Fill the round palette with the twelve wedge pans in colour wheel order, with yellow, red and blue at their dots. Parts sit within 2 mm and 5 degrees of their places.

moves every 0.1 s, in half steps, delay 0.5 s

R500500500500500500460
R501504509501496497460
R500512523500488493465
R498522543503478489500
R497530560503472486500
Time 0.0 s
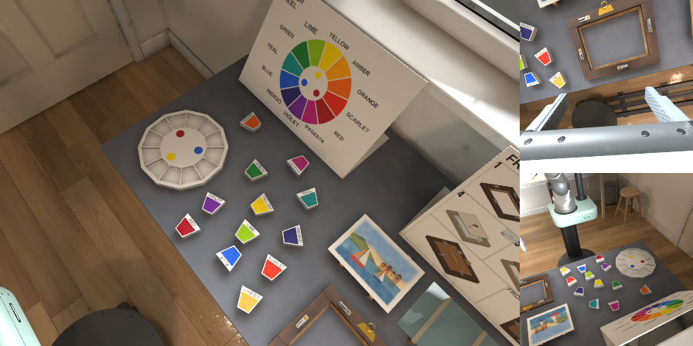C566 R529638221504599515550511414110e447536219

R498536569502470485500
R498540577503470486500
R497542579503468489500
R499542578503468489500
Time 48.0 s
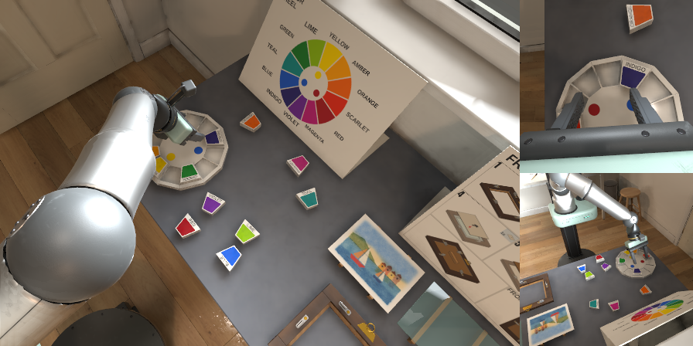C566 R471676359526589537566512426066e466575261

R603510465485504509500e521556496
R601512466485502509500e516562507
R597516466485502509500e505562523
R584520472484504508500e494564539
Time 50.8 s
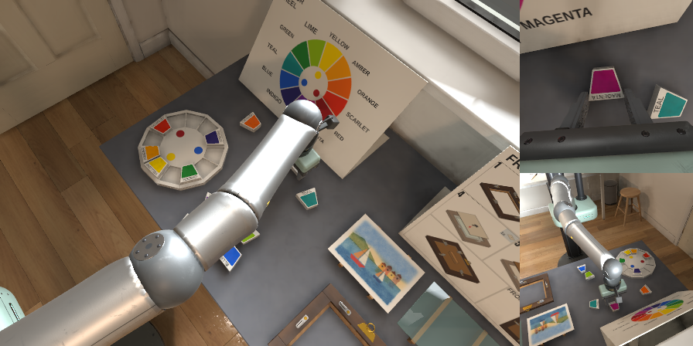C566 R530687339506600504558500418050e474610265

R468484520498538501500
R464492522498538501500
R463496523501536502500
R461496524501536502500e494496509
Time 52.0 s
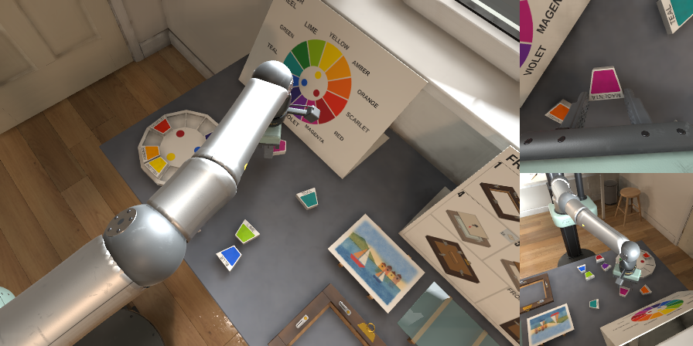C566 R512676350504600499486500401050e469601272

R463498523501536502500
R463500523500536500500
R460500522501536502500
R461500521501538502500
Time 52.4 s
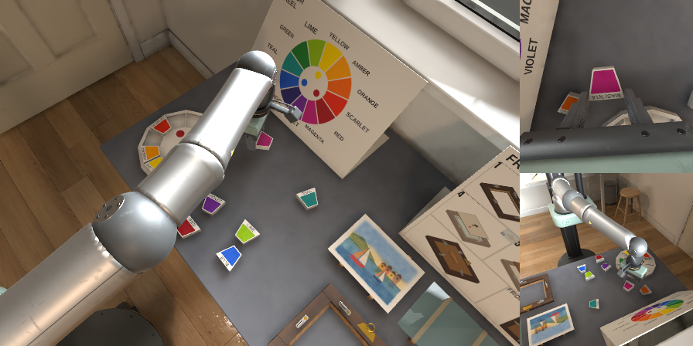C566 R503676355502600499458500409050e465600275

R464498522501538502500
R464498525501536502500
R463498523501536502500
R463498523502538499500e488498512
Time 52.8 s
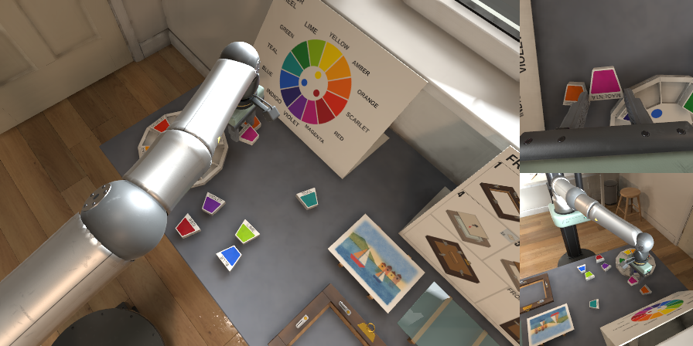C566 R494676360500600499434500425050e462598279

R463498523502538499500
R461500524501536502500
R463500523501536502500
R464502522503536501500
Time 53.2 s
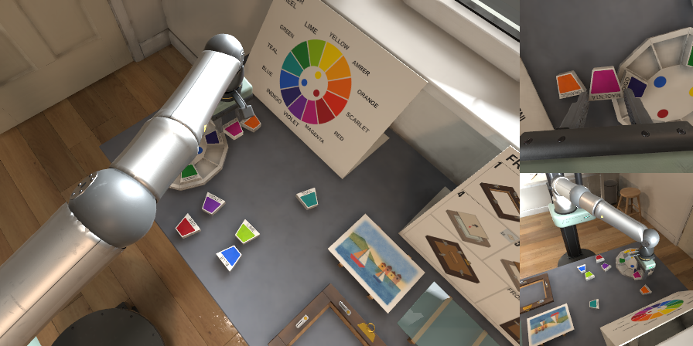C566 R487676365499600500417499444050e459597281

R463504523503536501500
R461506521501538502500
R463510523500538500500
R466512521502536499500
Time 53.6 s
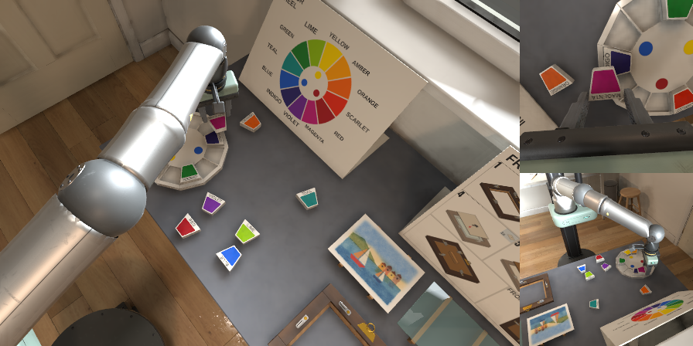C566 R478676371499600501404500474050e455596285

R471514518502532499500
R481512512502528499500
R488508507501518502500
R495504503501508502500
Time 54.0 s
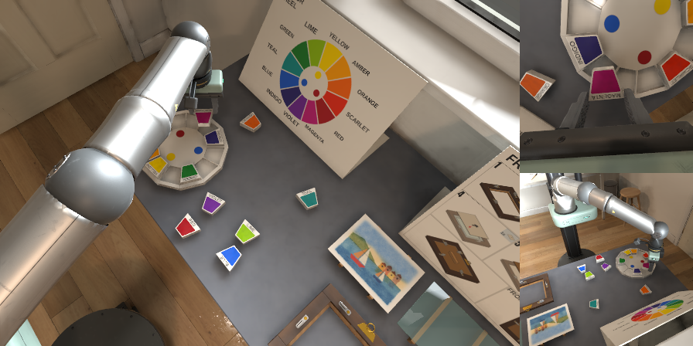C566 R470677375499600502400499499050e452596288

R498500501500502500500
hold
hold
R501510497
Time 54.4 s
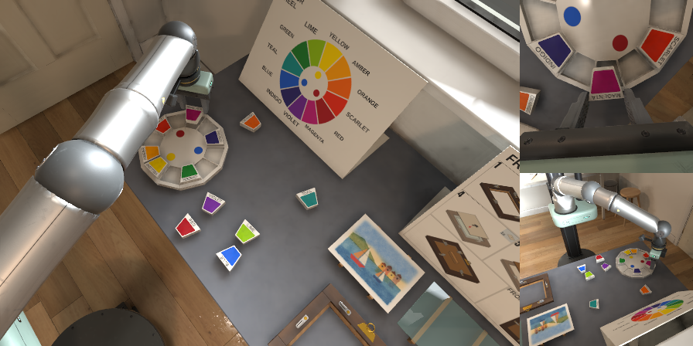C566 R465680379500600503403499523050e447597291

R499518494501502497500
R500518496
R499512498
R499508498
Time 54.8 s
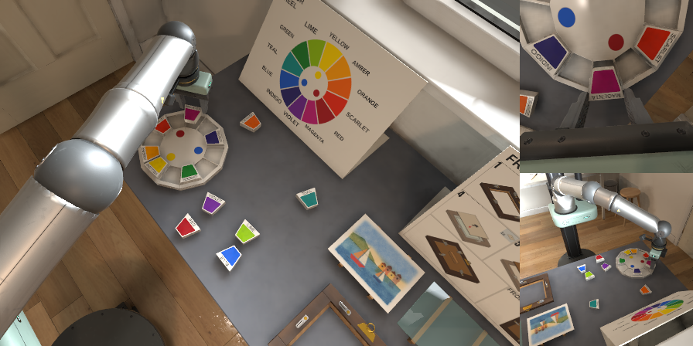C566 R464680379500600504403499524050e447597291

R500506496498500501500
R501506497494500501500
R500508500489500502500
R501508502488500503500
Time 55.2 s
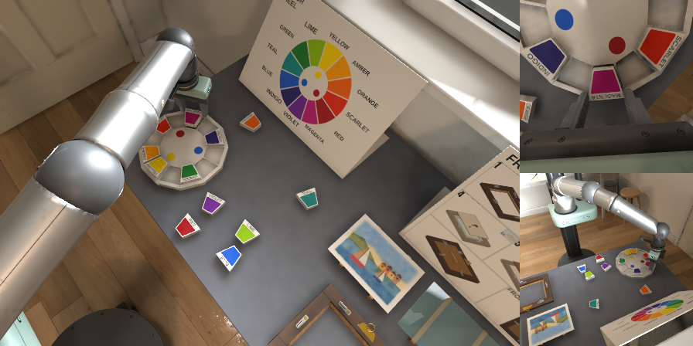C566 R464683378502600504403501525050e448597291

R501508502488500503500
hold
hold
hold
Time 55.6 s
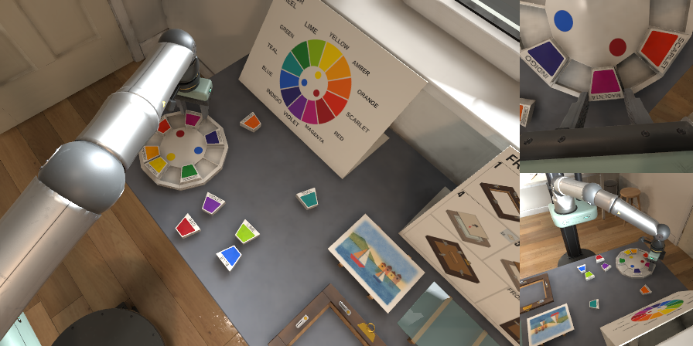C566 R464685378501600499403501525050e446600293

R500500500500500500515
hold
hold
hold
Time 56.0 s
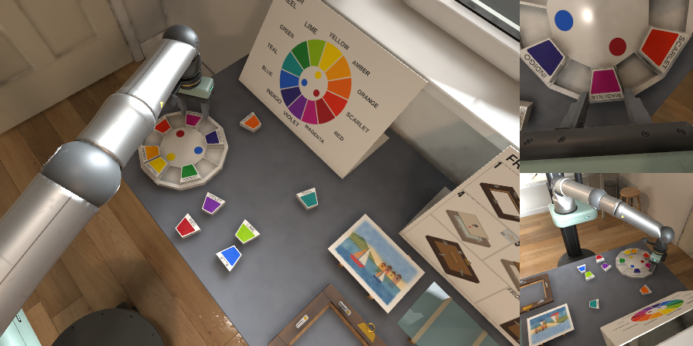C566 R464686378499600494403501525050e442606296

R500494500500498500500
R500480500497494499500
R499470491496486498500
R499470475495478496500
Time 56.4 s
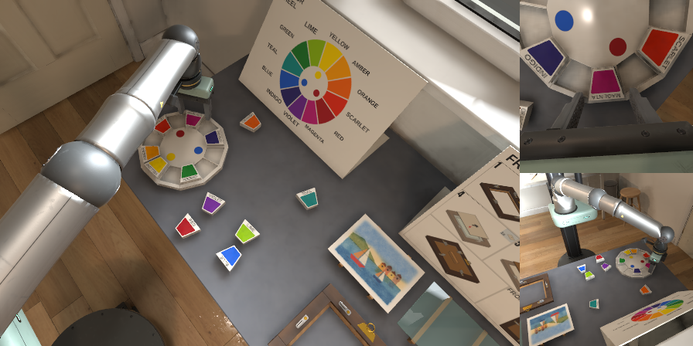C566 R464686378499600494403501525065e442606296

R503472451492474495493
R502480426490472495500e542424450
R503486406490470495500e547418438
R502490396488468496500e538422436
R499494392488468496500
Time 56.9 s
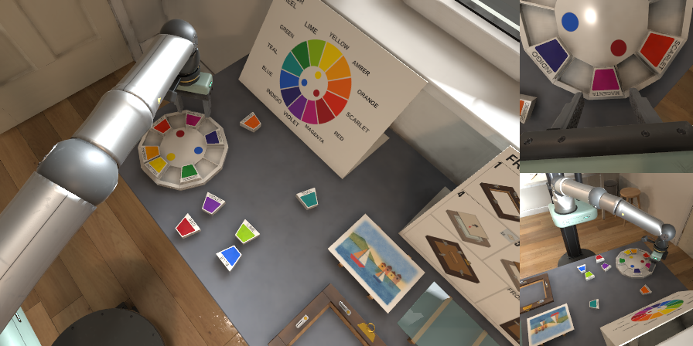C566 R464681376501600492401503517065e443600294

R501496391486468497500
R503498390486470497500
R501502391486470499500
R501504391486470499500e515458448
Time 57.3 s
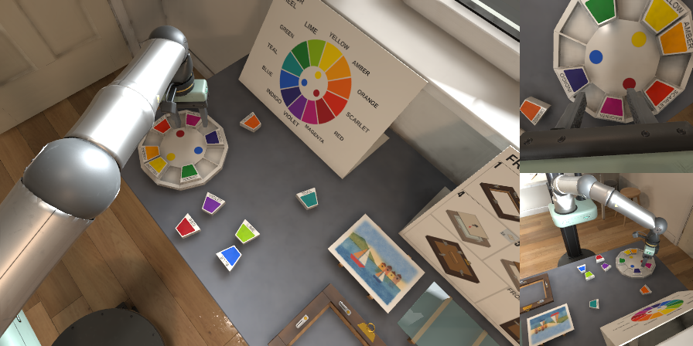C566 R465677359508599486400507494058e453583282

R503508390485470498500e512462450
R502510396483470499500
R501514403484470501500
R501516417486474499500
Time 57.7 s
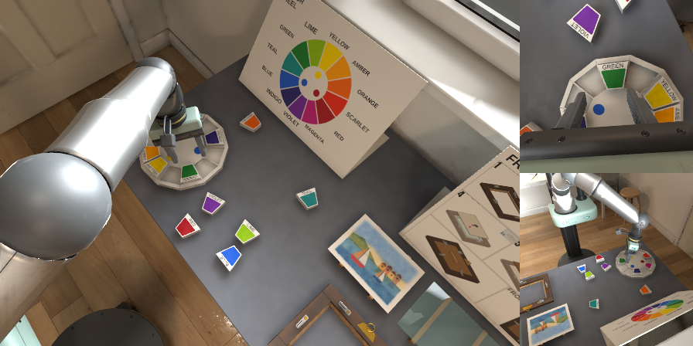C566 R465677334515597480405509469058e456569269

R502514438487480501500
R500510465491486501500
R501504486
hold
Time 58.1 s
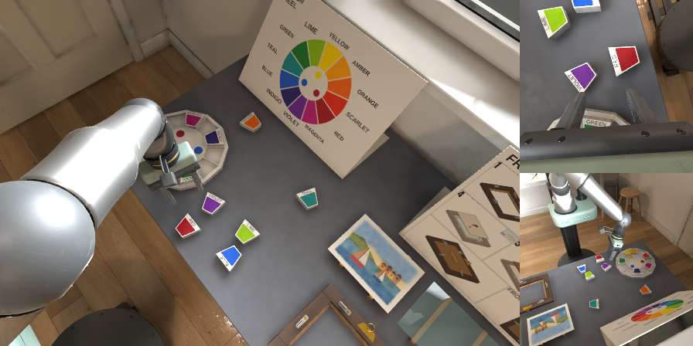C566 R466679311522594473415505447058e458561260

hold
hold
R500514500
R501526497498500501500
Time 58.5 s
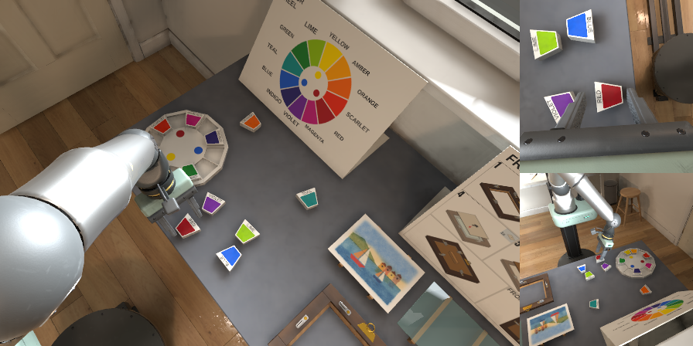C566 R466681299526592469424500436058e458559258

R501526497
R500518500
R500512500e508512502
R500506500
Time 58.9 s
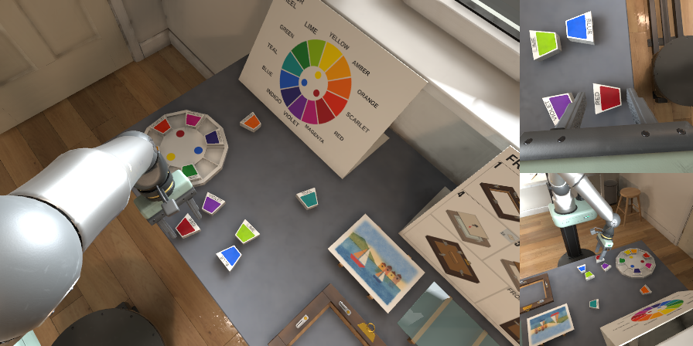C566 R466682299526591469423500436058e458560258

R500502500
hold
R500502500500500500460
R500500500500500500460
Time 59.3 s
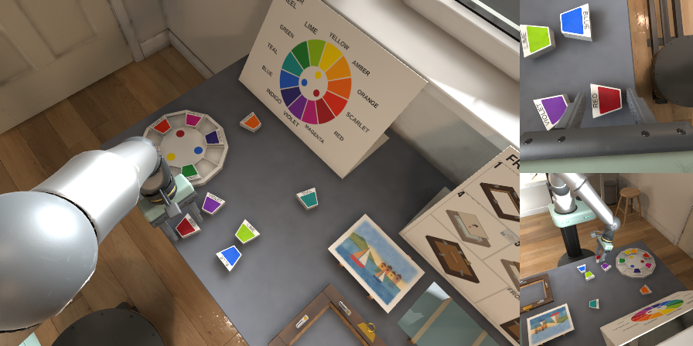C566 R466687299526591468423499436058e460564260

R500500500500500500460
R500500500500500500490
R500490500500498500490
R500472500502492499490
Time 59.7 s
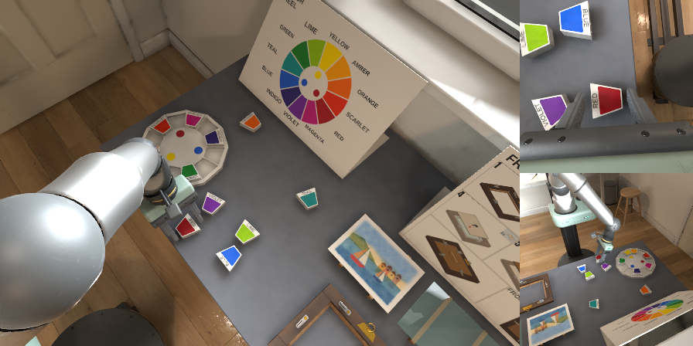C566 R466687299526591468423499436054e460564260

R498460508502484499500
R496456524501476497500
R493464546501468497500
R489474570503464498500
